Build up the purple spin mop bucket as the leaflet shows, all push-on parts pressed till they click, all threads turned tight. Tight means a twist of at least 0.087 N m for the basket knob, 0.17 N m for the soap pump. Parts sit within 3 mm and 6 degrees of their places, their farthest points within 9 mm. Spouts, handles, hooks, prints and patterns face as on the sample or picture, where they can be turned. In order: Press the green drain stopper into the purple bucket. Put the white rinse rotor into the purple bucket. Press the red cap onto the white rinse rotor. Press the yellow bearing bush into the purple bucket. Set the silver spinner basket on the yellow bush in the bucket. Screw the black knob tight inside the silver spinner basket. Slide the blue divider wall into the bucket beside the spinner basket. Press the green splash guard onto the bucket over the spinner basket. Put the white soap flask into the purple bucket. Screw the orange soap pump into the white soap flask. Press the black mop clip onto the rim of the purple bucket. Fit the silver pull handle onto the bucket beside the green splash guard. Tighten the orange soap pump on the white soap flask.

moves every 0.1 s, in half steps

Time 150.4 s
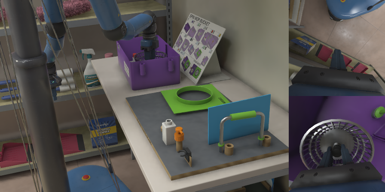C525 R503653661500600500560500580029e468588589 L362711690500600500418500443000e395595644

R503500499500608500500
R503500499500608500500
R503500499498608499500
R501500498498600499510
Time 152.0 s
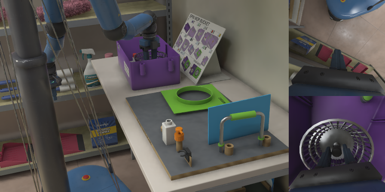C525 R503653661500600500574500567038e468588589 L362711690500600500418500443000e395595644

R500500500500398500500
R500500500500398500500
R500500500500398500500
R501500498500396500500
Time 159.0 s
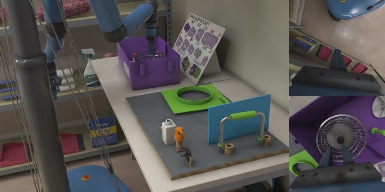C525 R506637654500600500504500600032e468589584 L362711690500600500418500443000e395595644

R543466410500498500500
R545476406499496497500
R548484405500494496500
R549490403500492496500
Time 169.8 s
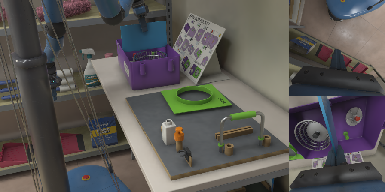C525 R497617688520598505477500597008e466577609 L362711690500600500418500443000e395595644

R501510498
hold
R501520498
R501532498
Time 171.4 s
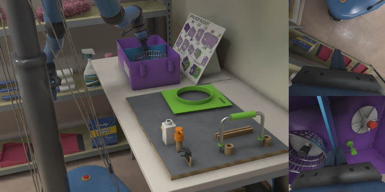C525 R498648688520598506477499597008e466576610 L362710689500600501418500443000e395595644

hold
hold
hold
hold
R500516496
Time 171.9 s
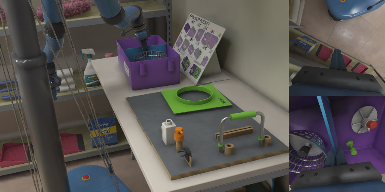C525 R498648688520598506477499597008e466576610 L362710690500600501418500443000e394595644

R500504496498500499512
R497500497
hold
hold
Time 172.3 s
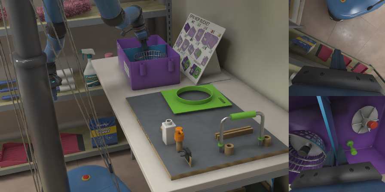C525 R498649688520598505477500597019e466578609 L362711690500600500418500443000e395595644

R499498497
hold
hold
hold
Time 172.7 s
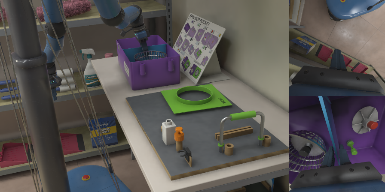C525 R497648688520598505477500597020e466577608 L362711690500600500418500443000e395595644

hold
R500480500
R500460500
R498442499
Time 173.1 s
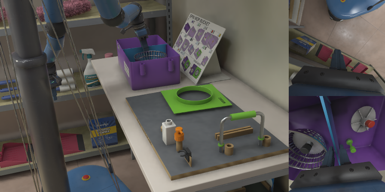C525 R498644688521598505477500597020e465578608 L362711690500600500418500443000e395595644

R501432494499500502510
R509444476
R521462450497496501500
R528478425497486503500
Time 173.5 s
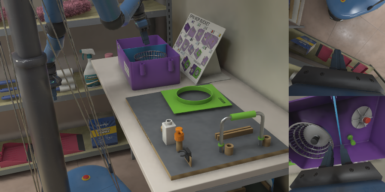C525 R500632682520598505475500597030e466581603 L362711690500600500418500443000e395595644

R533484408495476502500
R537490400495472502500
R536492402497472503500
R536496402497472503500
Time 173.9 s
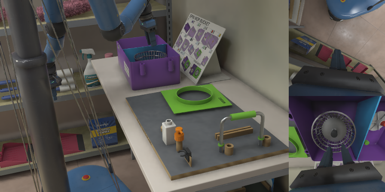C525 R507629661516598506457502590030e466589587 L362711690500600500418500443000e395595644

R536500402495472502500
R536508402496472500500
R535514404498474499500
R535520404498474499500
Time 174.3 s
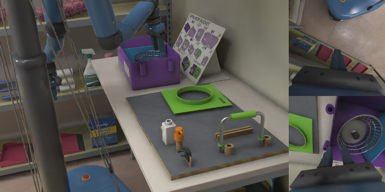C525 R515630640514599507439503579030e463593572 L362711690500600500418500443000e395595644

R535522404496472500500
R533526405494472499500
R531528404494472499500
R531532404493472501500
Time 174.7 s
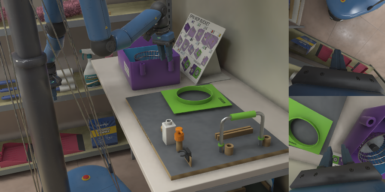C525 R523636618512599507423505564030e458595561 L362711690500600500418500443000e395595644

R529538408492472503500
R525550412491472505500
R524560419490474507500
R518570436491474509500
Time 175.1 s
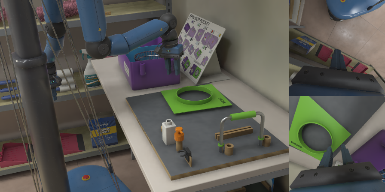C525 R528646598507600504411505546030e455595557 L362711690500600500418500443000e395595644

R512574455493476510500
R505560474494482508500
R502540490496488505500
R501518498
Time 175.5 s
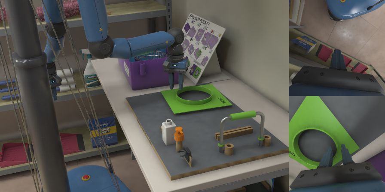C525 R530660592500600500405500532030e457595558 L362711690500600500418500443000e395595644

hold
R498500499500500500500
R500500500
hold
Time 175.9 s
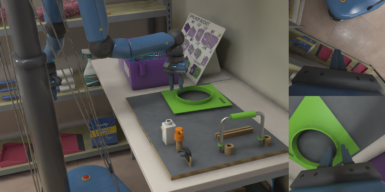C525 R530660592500600500405500532030e457595558 L362711690500600500418500443000e395595644

hold
hold
R500512500
R500524500500500500483
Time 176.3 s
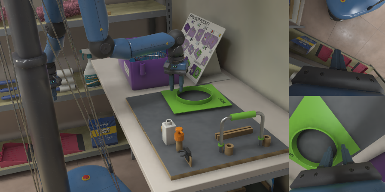C525 R530661592500600500405500532030e458595558 L362711690500600500418500443000e395595644

R499528502
R501526503
R500516500
hold
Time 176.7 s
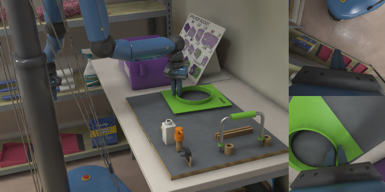C525 R530667592500600500405500532013e458595559 L362711690500600500418500443000e395595644

hold
R500498500500500500487
hold
hold
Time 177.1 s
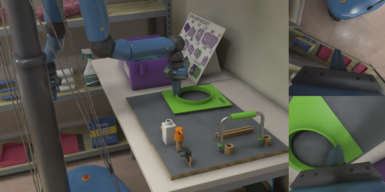C525 R530667592500600500405500532003e458595559 L362711690500600500418500443000e395595644

hold
R500500500
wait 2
R500492500 L508494512500506500500
R500484500500502500500 L517486525499512497500
R500478500500510500500 L533472544499522497500
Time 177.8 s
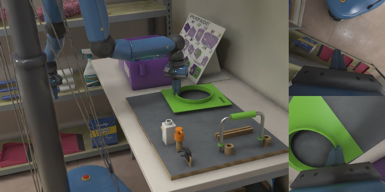C525 R530665592500600500405500533003e458595559 L364709693500600500415500447000e394595644

R500474500501522498500 L548460559500530496500
R499468502501530498500 L562450561500536496500
R501464503501534498500 L568444558500538496500
R500462504501536498500 L572440550500538496500
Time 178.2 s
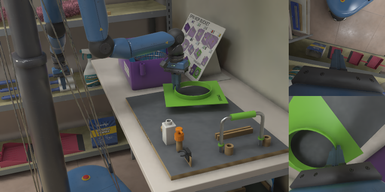C525 R530658592501600501414500552003e457595558 L377699706503600499405502470000e394595643

R500462504502536496500 L575436543501538494500
R499464506502536496500 L578434536502538495500
R497464507501536498500 L579432529502538495500
R498464510503536499500 L579428521502538495500
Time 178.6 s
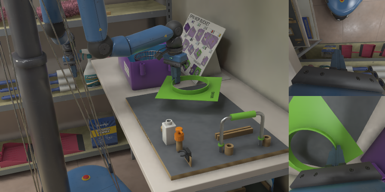C525 R530650594503600501433501574003e456595558 L393684714505600499400505499000e393595641

R498464514503536499500 L577426515502538495500
R497466516503536499500 L576428511502538495500
R496468518503536497500 L576426506502538495500
R495470520503534497500 L576426502504538495500
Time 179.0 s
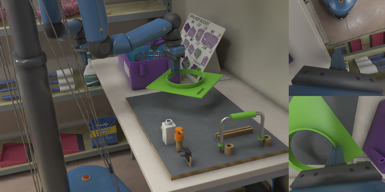C525 R529643597505600503456499590003e456595558 L410668716508600499404508528000e392595639

R494470522503534499500 L574426497504538495500
R495472524503536499500 L574428492504538495500
R497474525503536499500 L572430491504538495500
R497474525504536502500 L572432487506538496500
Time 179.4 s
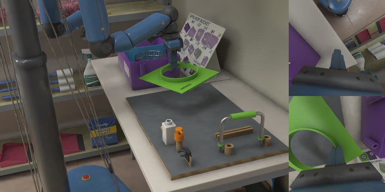C525 R528637602506600504483498598003e458595559 L427652715510599500416508554000e391595641

R496474527504536502500 L573434485506536496500
R497476530504536500500 L573438480504536495500
R497478530504536500500 L572440478504538495500
R497478530504536502500 L573444476506538496500
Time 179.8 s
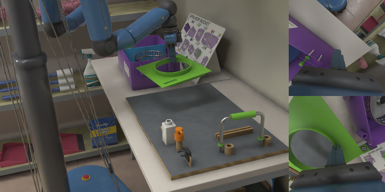C525 R528632609507600505511494599003e460595562 L443638711513599502435507576000e392595645

R497478531504536502500 L574450472506536496500
R498480532504536502500 L576454469507536494500
R498482532504536502500 L578458465507536494500
R500484533504534502500 L577466462508536497500
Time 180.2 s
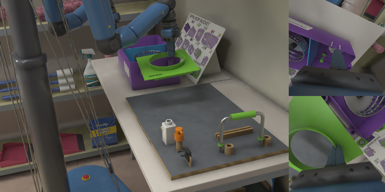C525 R527627616507600506538491592003e463594565 L460627704517599504459504591000e396595649

R500486533503534503500 L570474462508534497500
R500488533503536503500 L554482470504524495500
R498490534504536502500 L536490479502514496500
R497492536503536503500 L518496490501508498500
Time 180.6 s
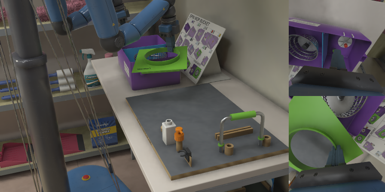C525 R527625624507599507562490578003e467593569 L472623697519598504478500597000e400595651

R497494536503536503500 L503500497500502500500
R497496536501536503500
R496496538501536503500
R495498535502536505500
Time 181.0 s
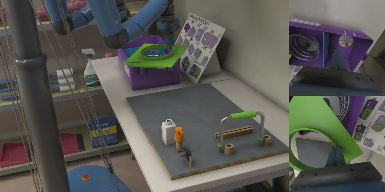C525 R527624632507600506582491557003e470592574 L473623697519598504479500598000e401595652

R495500535502536505500
R493502534500536504500
R492502536500534504500 L498498499
R493502534500536504500
